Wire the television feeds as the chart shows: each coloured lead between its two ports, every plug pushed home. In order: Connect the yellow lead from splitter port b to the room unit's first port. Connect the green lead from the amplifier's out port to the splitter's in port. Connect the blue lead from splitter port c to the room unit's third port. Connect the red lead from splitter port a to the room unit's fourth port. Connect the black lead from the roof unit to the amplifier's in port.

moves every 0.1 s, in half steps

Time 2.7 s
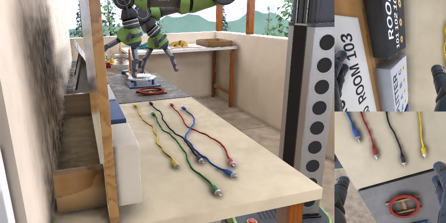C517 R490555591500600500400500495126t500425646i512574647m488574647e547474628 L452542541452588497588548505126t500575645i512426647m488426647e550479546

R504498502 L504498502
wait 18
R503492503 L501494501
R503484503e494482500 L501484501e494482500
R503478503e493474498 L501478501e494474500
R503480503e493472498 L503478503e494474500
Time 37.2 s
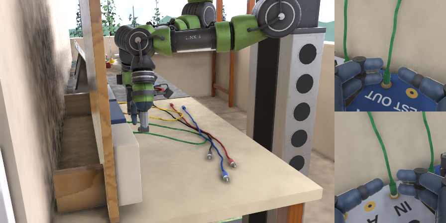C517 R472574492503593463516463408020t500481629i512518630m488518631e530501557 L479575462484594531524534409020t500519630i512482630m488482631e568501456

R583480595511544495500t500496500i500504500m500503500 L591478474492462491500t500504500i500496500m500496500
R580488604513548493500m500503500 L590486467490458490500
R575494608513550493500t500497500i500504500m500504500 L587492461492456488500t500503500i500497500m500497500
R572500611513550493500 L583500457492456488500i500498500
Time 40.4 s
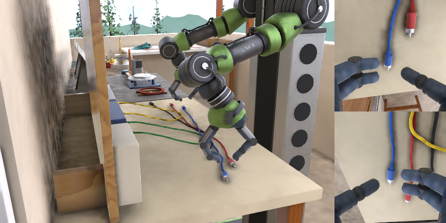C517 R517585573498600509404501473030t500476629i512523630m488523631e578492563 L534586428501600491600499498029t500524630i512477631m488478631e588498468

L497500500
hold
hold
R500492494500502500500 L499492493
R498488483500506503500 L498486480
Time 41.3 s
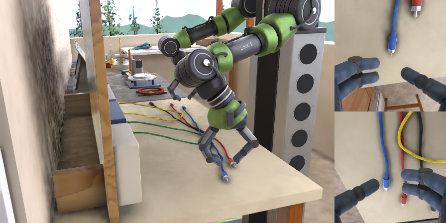C517 R515583564494599509402496480030t500476629i512523630m488523631e577491572 L533583418500600492600500498029t500524630i512477631m488478631e582499468

R492508416496518498500 L491510404499502499500
R494514439497514494500 L495516431
R498512463499510496500
L500508483
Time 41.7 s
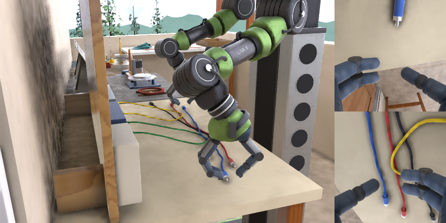C517 R514585553496600509401497488030t500476629i512523630m488523631e570494579 L531585405501600492600499498029t500524630i512477631m488478631e574501465

hold
hold
R501500501
hold
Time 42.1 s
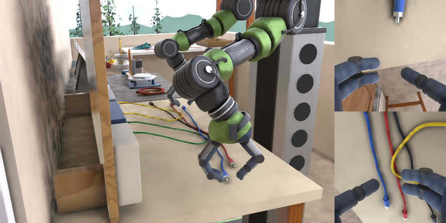C517 R514585552497600508401498489030t500476629i512523630m488523631e569494579 L531586405501600491600499497029t500524630i512477631m488478631e573501464

B500499500
B496491500
B490477500
B483463500
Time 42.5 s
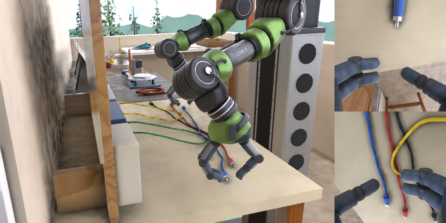C517 R514585555497600509401498489030t500476629i512523630m488523631e570494583 L532586407501600492600499497029t500524630i512477631m488478631e574501468

B480456501
R504502513497500500500 B481457501
R503500506 B486467500
B493483500
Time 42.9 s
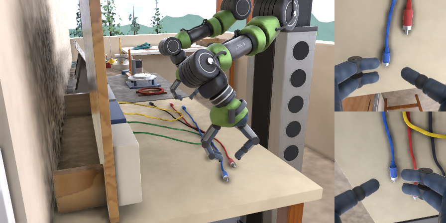C517 R518586576497600507401497489030t500476629i512523630m488523631e573494601 L535584429501600490600499497029t500524630i512477631m488478631e577501487

hold
hold
hold
hold
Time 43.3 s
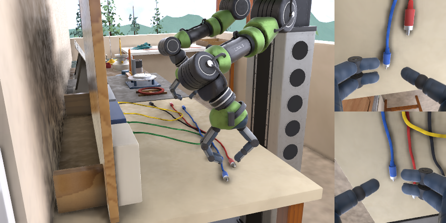C517 R517585574497600508401498489030t500476629i512523630m488523631e573494602 L535586426501600492600499498029t500524630i512477631m488478631e577501487

hold
hold
hold
hold
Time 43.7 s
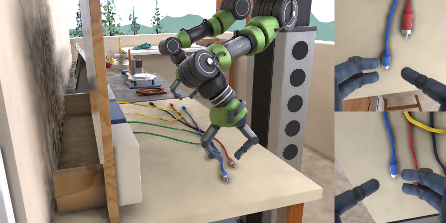C517 R518585576497600508401498489030t500476629i512523630m488523631e573494602 L535585429501600491600499498029t500524630i512477631m488478631e577501488

hold
hold
hold
hold
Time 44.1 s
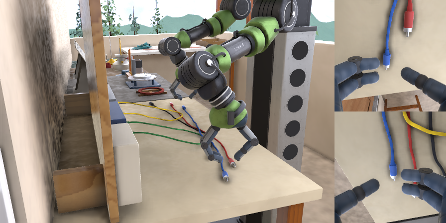C517 R517585575497600508401498489030t500476629i512523630m488523631e573494602 L535586427501600491600499498029t500524630i512477631m488478631e577501488

hold
R497512503m500499500 L497510503t500499500
R494524500500500497500t500505498i500497499m500496498 L494524500t500495498i500504499m500504499
R492542500502498496500t500503500i500497500m500496500 L493540498t500497500i500503500m500503500
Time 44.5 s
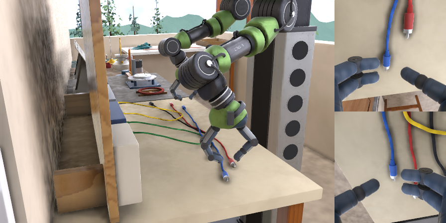C517 R517587575497600508401498489029t500477629i512522630m488522631e572494601 L535587428501600491600499498027t500522629i512478630m488478631e577501487

R492552500503498494500t500505498i500496499m500496499 L493550498500498500500t500495498i500504499m500504499
R494552500t500510495i500492497m500492497 L493550498t500489495i500508497m500508497
R497546500t500502500i500498500m500498500 L494542500t500497499i500502499m500502499
R499532501t500506498i500495499m500495499 L499530501t500503502i500499501m500499501
